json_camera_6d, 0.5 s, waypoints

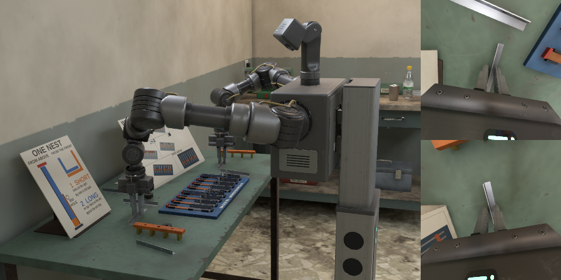R 53 94 2237, 3 97 25, 97 4 -26, 12. L -245 240 1693, 3 97 25, 97 3 -24, 14. Base. Camera 655, -3 -97 -24
{"right": {"position": [0.053, 0.094, 2.237], "rotation": [0.258, -0.246, 0.934, 0.966, 0.038, -0.257], "gripper": 0.012}, "left": {"position": [-0.245, 0.240, 1.693], "rotation": [0.235, -0.247, 0.940, 0.971, 0.027, -0.236], "gripper": 0.014}, "base": [0.000, 0.000, 0.000]}

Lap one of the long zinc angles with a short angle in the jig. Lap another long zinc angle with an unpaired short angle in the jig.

{"right": {"position": [0.053, 0.087, 2.234], "rotation": [0.258, -0.246, 0.934, 0.966, 0.038, -0.256], "gripper": 0.000}, "left": {"position": [-0.244, 0.233, 1.691], "rotation": [0.235, -0.248, 0.940, 0.971, 0.027, -0.236], "gripper": 0.000}, "base": [0.000, 0.000, 0.000]}
